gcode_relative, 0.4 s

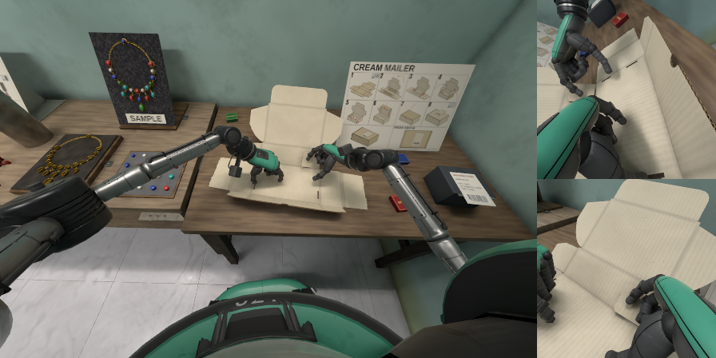R 495 -213 41, 4 51 -86, 100 3 7, 47, tips 15 4 124, 16 88 125, 7 44 74, -10 40 66, -21 39 60. L 473 -53 17, 0 0 -100, 2 100 0, 49, tips 15 -3 124, 15 -90 125, 6 -44 74, -10 -40 66, -21 -39 60. Base. Head -7 49. Camera 119 -10 526, 57 -8 -82, -12 -99 1

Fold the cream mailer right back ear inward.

T1 G91 G1 X-23.7 Y-9.7 Z43.5 A3.9 B0.3 C0.2 S48.4
T1 M100 (index) -1.1 1.0 0.1
T2 G91 G1 X0.0 Y0.0 Z0.0 A0.0 B0.0 C0.0 S49.5
T2 M100 (index) 1.0 0.6 -0.2
